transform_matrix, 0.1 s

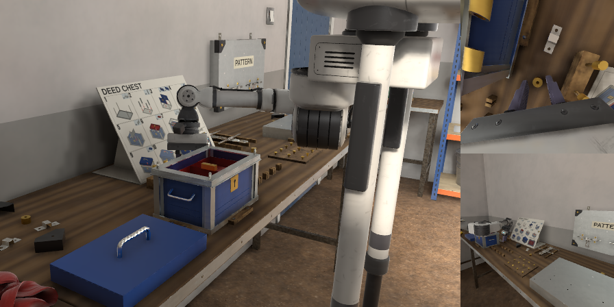R 650 -108 29, -13 22 -97, 86 51 0, 36. Base. Camera -33 864 445, 47 -84 -28, -87 -49 2
matrix: -0.496 0.858 -0.133 0.650 0.829 0.514 0.221 -0.108 0.258 -0.001 -0.966 0.029; gripper: 0.036
base: 0.000 0.000 0.000

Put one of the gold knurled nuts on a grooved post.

matrix: -0.496 0.859 -0.131 0.649 0.830 0.513 0.220 -0.107 0.256 0.001 -0.967 0.019
